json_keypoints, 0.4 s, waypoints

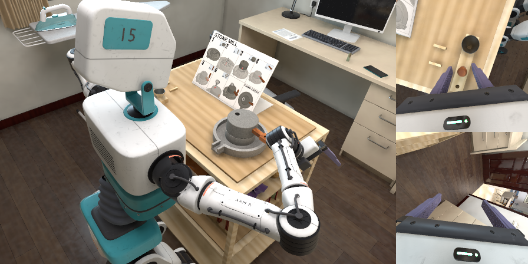R 518 -381 1005, 64 -32 -70, 63 -32 71, 128. L 403 546 933, 12 -23 -97, -88 -47 0, 60. Base. Camera -256 -682 1780, 48 59 -65, 80 -60 4
{"right": {"points": [441.9, -343.5, 1089.6, 472.0, -357.4, 952.6, 564.5, -405.2, 1057.5]}, "left": {"points": [388.4, 573.4, 1049.3, 368.1, 526.9, 933.4, 438.6, 564.9, 933.5]}, "base": [0.0, 0.0, 0.000]}

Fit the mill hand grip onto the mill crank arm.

{"left": {"points": [388.8, 573.3, 1049.2, 385.7, 536.4, 933.3, 420.9, 555.4, 933.2]}, "base": [0.3, 0.0, 0.000]}
